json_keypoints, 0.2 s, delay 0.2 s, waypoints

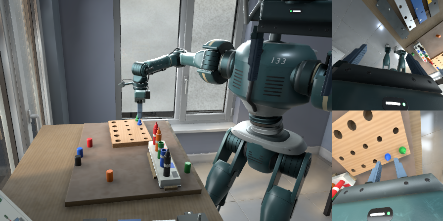R 232 -480 93, 0 0 -100, -65 -76 0, 35. L 508 225 423, 0 0 -100, 0 -100 0, 110. Base. Camera 950 371 509, -68 -65 -34, -70 71 4
{"right": {"points": [231.7, -479.3, 213.1, 249.8, -458.8, 93.0, 213.7, -500.7, 93.2]}, "left": {"points": [507.7, 225.5, 543.5, 507.8, 160.5, 423.5, 507.7, 290.5, 423.5]}, "base": [0.0, 0.0, 0.000]}

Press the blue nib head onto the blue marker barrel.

{"right": {"points": [231.5, -480.7, 206.3, 250.4, -460.4, 86.3, 214.0, -502.1, 86.3]}, "left": {"points": [507.7, 225.7, 543.1, 507.9, 160.7, 423.1, 507.8, 290.7, 423.1]}, "base": [0.1, 0.2, -0.001]}
